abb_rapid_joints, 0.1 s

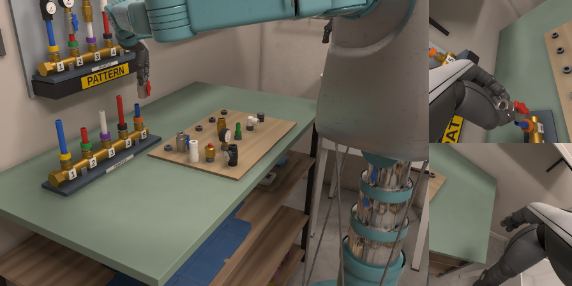R joints 17 39 3 144 39 -110 31, 378 -292 261, 0 0 -100, 100 0 0, 96, tips 15 -12 123, 21 106 124, 4 106 125. L joints 80 52 -79 66 102 -53 -34, 598 345 207, 0 0 -100, -77 64 0, 16, tips 15 -30 124, 22 -60 126, 4 -62 125. Torso joints 376. Base. Camera -410 901 529, 70 -57 -42, -64 -77 -1
T_ROB_R: MoveAbsJ [16.6,38.6,2.8,143.7,38.5,-109.8,30.7], vmax, fine, tool0;
T_ROB_R: g_MoveTo 96.0;
T_ROB_R: Set_thumb [15.0,-12.0,123.1];
T_ROB_R: Set_index [21.2,105.6,124.3];
T_ROB_R: Set_middle [4.0,106.3,125.3];
T_ROB_L: MoveAbsJ [79.8,51.7,-79.3,65.6,101.9,-53.2,-33.8], vmax, fine, tool0;
T_ROB_L: g_MoveTo 16.3;
T_ROB_L: Set_thumb [14.6,-29.7,124.3];
T_ROB_L: Set_index [21.5,-60.1,125.7];
T_ROB_L: Set_middle [4.0,-61.8,125.3];
Set_torso [376.3];
Set_base [0.0,0.0,0.0];

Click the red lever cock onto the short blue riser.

T_ROB_R: MoveAbsJ [16.5,38.6,2.9,143.8,38.6,-109.9,30.7], vmax, fine, tool0;
T_ROB_L: MoveAbsJ [78.9,46.6,-76.4,52.6,106.7,-57.5,-47.7], vmax, fine, tool0;
T_ROB_L: g_MoveTo 1.3;
T_ROB_L: Set_thumb [16.0,-44.3,120.3];
T_ROB_L: Set_index [20.7,-50.2,122.5];
T_ROB_L: Set_middle [4.3,-56.8,123.2];
Set_base [-0.2,-0.1,0.0];
